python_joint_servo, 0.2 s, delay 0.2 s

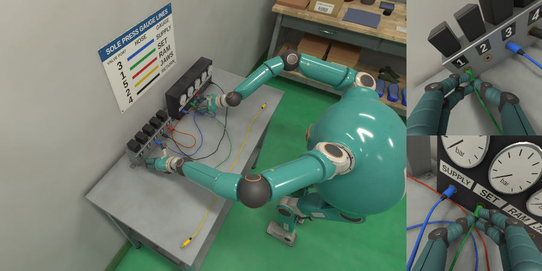R joints 134 17 -119 67 -126 45 -19, 728 107 45, 83 12 -55, 41 -79 45, 1, tips 0 -8 145, 12 15 146, -12 7 145. L joints 121 93 -121 87 -140 10 -47, 694 502 46, 84 2 -54, -27 -85 -45, 1, tips 0 8 145, 12 -14 146, -12 -7 146. Torso joints 379. Base. Camera 183 844 945, 35 -51 -78, -82 -57 1
right.servo_j([2.341, 0.296, -2.078, 1.167, -2.195, 0.786, -0.339])
right.gripper.move(0.001)
right.move_thumb(0.000, -0.008, 0.145)
right.move_index(0.012, 0.015, 0.146)
right.move_middle(-0.012, 0.007, 0.145)
left.servo_j([2.106, 1.619, -2.114, 1.511, -2.438, 0.170, -0.820])
left.gripper.move(0.001)
left.move_thumb(0.000, 0.008, 0.145)
left.move_index(0.012, -0.014, 0.146)
left.move_middle(-0.012, -0.007, 0.146)
torso.move(0.379)
base.move(0.000, 0.000, 0.000)

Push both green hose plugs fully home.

right.servo_j([2.305, 0.264, -2.071, 1.024, -2.129, 0.732, -0.457])
right.gripper.move(0.000)
right.move_thumb(0.000, -0.005, 0.144)
right.move_middle(-0.012, 0.007, 0.147)
left.servo_j([2.127, 1.540, -2.163, 1.397, -2.255, 0.117, -0.954])
left.gripper.move(0.000)
left.move_thumb(0.000, 0.005, 0.143)
left.move_middle(-0.012, -0.007, 0.145)
base.move(0.000, 0.000, 0.001)
